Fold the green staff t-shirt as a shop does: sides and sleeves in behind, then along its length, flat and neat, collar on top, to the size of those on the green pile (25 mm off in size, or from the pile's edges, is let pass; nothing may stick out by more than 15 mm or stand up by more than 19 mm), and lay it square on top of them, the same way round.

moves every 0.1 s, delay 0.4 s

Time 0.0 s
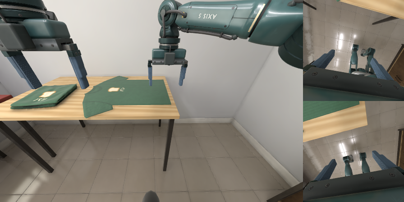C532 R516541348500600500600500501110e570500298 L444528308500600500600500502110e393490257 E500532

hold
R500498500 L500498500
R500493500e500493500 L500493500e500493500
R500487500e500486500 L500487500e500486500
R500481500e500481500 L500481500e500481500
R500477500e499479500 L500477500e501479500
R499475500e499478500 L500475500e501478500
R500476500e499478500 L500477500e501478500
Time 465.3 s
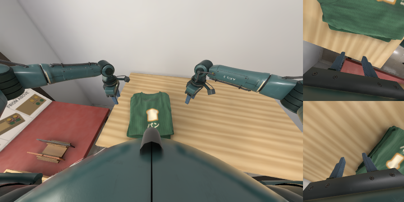C550 R560619353501600499425500434052e608551297 L452620353501600500500500400052e401543301 E500550

R501504503500515500500 L500504505
R500503504500516500500 L501504505
R500504504500516500500 L501504505
R500504504500516500500 L501504504
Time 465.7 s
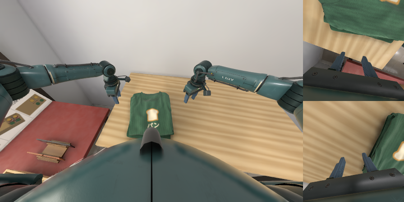C550 R561621354500600500412500453052e607552297 L452622356501600500500500400052e402544302 E500550

R500504504500516500500 L500505504
R500504505500516500500e496500503 L500505505
R500504505500516500500e496499503 L501505505
R500504504500516500500 L501504505
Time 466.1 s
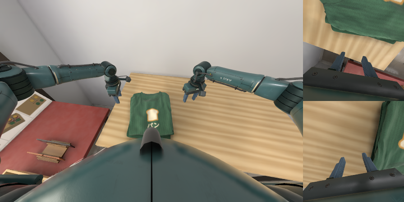C550 R561622356500600500403500476052e606553298 L452624358501600500500500400052e404545303 E500550

R500505503500516500500 L501505505
R500504505500516500500 L501505504
R499505505500516500500 L501505504
R499506505500516499500 L501505505
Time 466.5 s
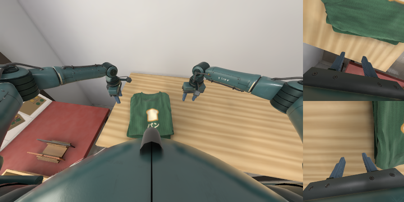C550 R561624358500600500400500498052e604554299 L453626360501600500500500400052e406547304 E500550

R498506505500516499500 L501506505
R497506505500515500500 L501506504
R497506505500515500500 L501506504500500501500
R497506505500516500500 L501506504
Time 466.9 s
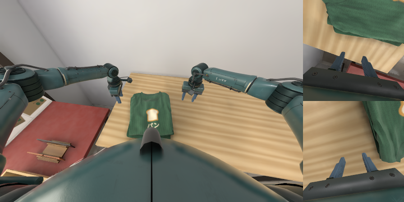C550 R561627360500600500404500526052e602555300 L453629362501600500500500400052e408548305 E500550

R497507505501515500500 L501507504
R497507505501515500500 L501506504
R496507505500515500500 L501506503
R496508505500514500500 L502506503
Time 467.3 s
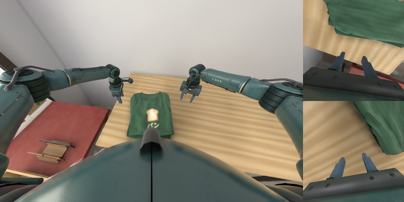C549 R559629362501600499413501549052e599557301 L454631364500600500500500400052e411550306 E500550

R496508505500514500500 L502507504
R496507505500514500500 L501506504
R496507505500514500500 L501506503
R496507505500513500500 L502506503
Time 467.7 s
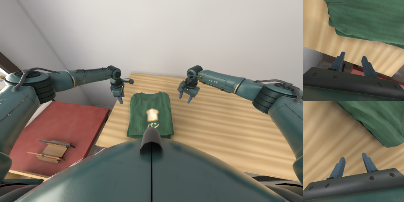C549 R558632365501600500426501568052e596559302 L454634365500600500500500400052e414552307 E500550

R496507505500512500500 L502506503
R496507505500512500500 L501506503
R496507505500512500500 L501506502
R496507505500512500500 L501506503
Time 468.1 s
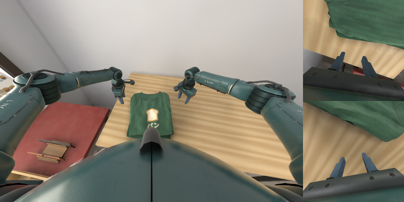C550 R556636367500600500443501582052e592561304 L455637367500600500500500400052e416554308 E500550

R496507504500511500500 L502506503
R496507504500510500500 L502505502
R496506504500510500500 L501505502
R496506504500510500500 L501505502
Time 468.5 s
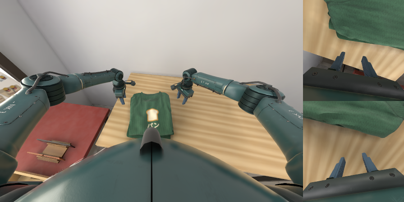C550 R555639369500600499457501590052e588563305 L456640368500600500500500400052e419556308 E500550

R496506504500509499500 L501505502
R497505504501508499500 L501504502
R497505503501508500500 L502504502
R498505503500508500500 L501504502
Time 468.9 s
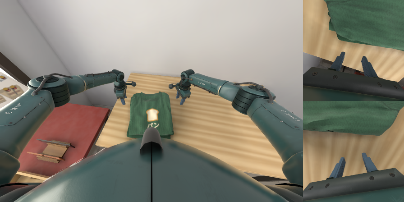C550 R552642371500600499474501597052e584565306 L456642369500600500500500400052e421558308 E500550

R497505503500507500500 L501504501
R497504503500506500500 L501504501
R498503502500506500500 L501503501
R498503502500505500500 L501503501
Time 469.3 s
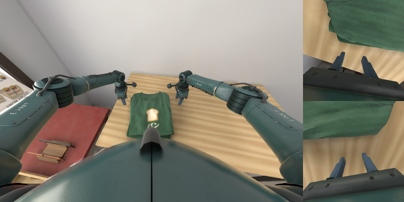C549 R551644372501600500487500599052e580566307 L457644370500600500500500400052e424559309 E500550

R499504502500504500500 L500502501
R499502501500503500500 L500501501
hold
hold
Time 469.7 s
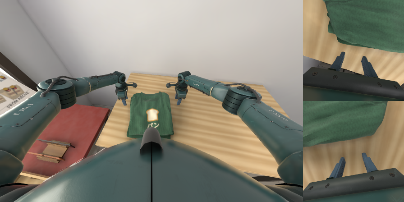C550 R550646373501600500497500600052e577567307 L458646371500600500500500400052e425561309 E500550

R500500500
hold
R499501501500500502500
R498502501500500503500
R497502501500500504500
R497503501500500505500
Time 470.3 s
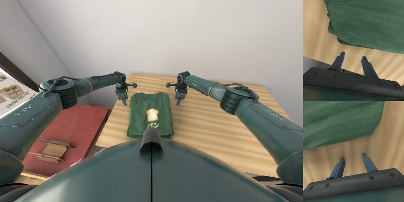C550 R550647374501600500500500600052e575567308 L458646371500600500501500400052e426561309 E500550

R497503501500500506500
R496503502500500507500
R496504502500500508500
R495505501500500508497
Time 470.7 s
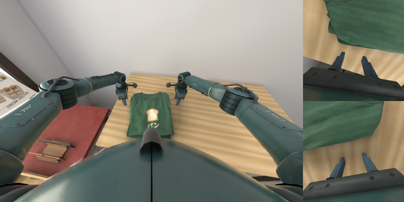C550 R549647374497600500500500600052e575568308 L458646371500600500500500400052e426561309 E500550

R495504501501500508500
R495504502501500508500
R496504502500500508500
R495504502500500509500
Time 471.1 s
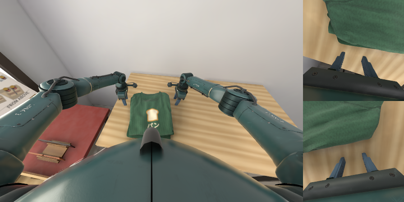C550 R547649375486599499500501600052e574570307 L458646371500600500500500400052e426561309 E500550

R495504502500500508500
R496503502500500507500
R496502502500500506500
R497502501500500505500
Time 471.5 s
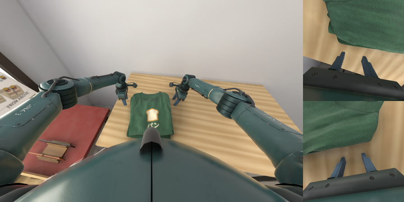C549 R545651375474597500500500600049e573571306 L458646371500600500501500400052e426561309 E500550

R498501501500500503500
hold
hold
hold
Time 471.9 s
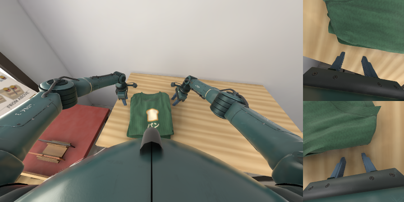C550 R543652376463593500500500600049e567572307 L458646371500600500501500400052e426561309 E500550

R500500501
Re497502498
R500500501
hold
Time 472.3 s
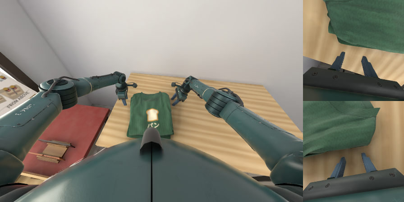C550 R543653376460592500500500600049e564571308 L458646371500600500500500400052e426561309 E500550

hold
hold
R500499501
Re500503497
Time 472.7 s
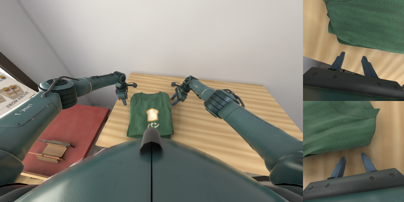C550 R542652376460592500500500600049e562571308 L458646371500600500500500400052e426561309 E500550

Re500504497
R502501500500501500500e499503498
R501501499500501501500e499500499
R499501498500500502500e500498500
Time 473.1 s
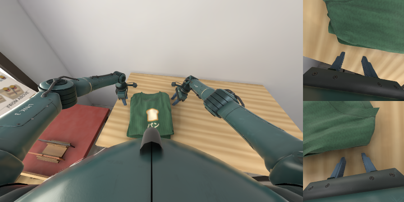C550 R543652376461592500500500600049e562571308 L458646371500600500500500400052e426561309 E500550

hold
hold
hold
hold
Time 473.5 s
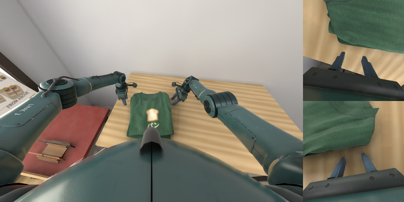C549 R542653376459591500500500600049e562572307 L458646371500600500501500400052e426561309 E500550

hold
R499500500e500504499
R498500500e501507497
R497500500e500504498
R497500500e499500500
R496500500e497497501
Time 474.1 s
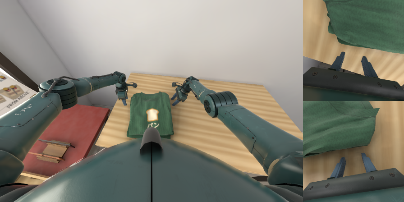C550 R542653376458591500500500600049e562572307 L458646371500600500500500400052e426561309 E500550

R496500500
R496499501
R497499501
R497499501
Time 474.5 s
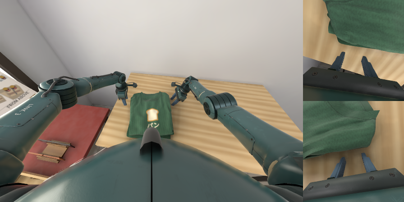C550 R541653376458591500500500600049e562573307 L458646371500600500501500400052e426561309 E500550

R497498501e500504498
R497497501
R497497500
R497496500
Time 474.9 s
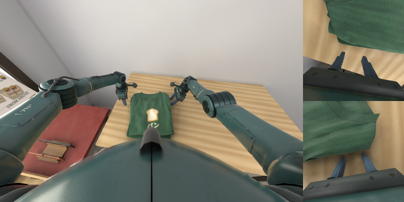C550 R539653376458591500500500600049e561572307 L458646371500600500501500400052e426561309 E500550

R497495499
R497495499
R498495499500500499500
R498495500
